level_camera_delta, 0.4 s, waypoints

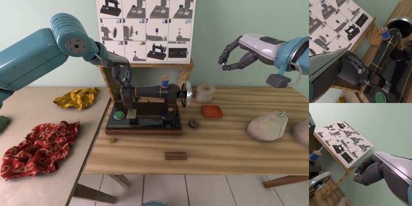R 234 172 350, -18 81 55, -26 -58 77, 7, tips 15 34 125, 23 57 126, 7 56 126. L -123 267 382, 5 100 2, -43 4 -90, 16, tips 16 -32 124, 24 -63 125, 6 -64 124. Base. Head 0 46. Camera 540, 0 72 70, 100 0 0

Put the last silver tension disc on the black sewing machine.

R500500500500500500498t500501500i500499500m500499500 L500507500500500500498t499499500i500500500m500500500 B500500500
